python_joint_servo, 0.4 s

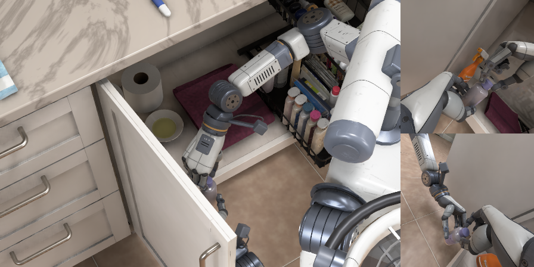R joints 54 38 -82 99 83 -44 -31, 371 3 182, -3 8 -100, 12 99 7, 14, tips 13 25 124, 19 64 125, 7 45 70, -10 41 62, -22 40 56. L joints -13 21 -35 83 20 17 71, 367 14 113, 34 -90 -28, -93 -36 -1, 32, tips 15 -22 124, 20 -69 125, 3 -69 125, -13 -66 121, -28 -66 110. Torso joints 55. Camera 41 672 1585, 24 -47 -85, -91 -42 -2
right.servo_j([0.950, 0.656, -1.434, 1.730, 1.441, -0.768, -0.547])
right.gripper.move(0.014)
right.move_thumb(0.013, 0.025, 0.124)
right.move_index(0.019, 0.064, 0.125)
right.move_middle(0.007, 0.045, 0.070)
right.move_ring(-0.010, 0.041, 0.062)
right.move_little(-0.022, 0.040, 0.056)
left.servo_j([-0.228, 0.372, -0.606, 1.453, 0.355, 0.297, 1.245])
left.gripper.move(0.032)
left.move_thumb(0.015, -0.022, 0.124)
left.move_index(0.020, -0.069, 0.125)
left.move_middle(0.003, -0.069, 0.125)
left.move_ring(-0.013, -0.066, 0.121)
left.move_little(-0.028, -0.066, 0.110)
torso.move(0.055)

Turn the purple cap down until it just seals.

right.gripper.move(0.000)
right.move_thumb(0.006, 0.038, 0.124)
right.move_index(0.026, 0.051, 0.125)
right.move_middle(0.007, 0.045, 0.069)
right.move_little(-0.021, 0.041, 0.057)
left.servo_j([-0.228, 0.373, -0.606, 1.454, 0.355, 0.297, 1.245])
left.gripper.move(0.017)
left.move_thumb(0.019, -0.066, 0.105)
left.move_index(0.020, -0.043, 0.116)
left.move_middle(0.004, -0.057, 0.120)
left.move_ring(-0.012, -0.061, 0.120)
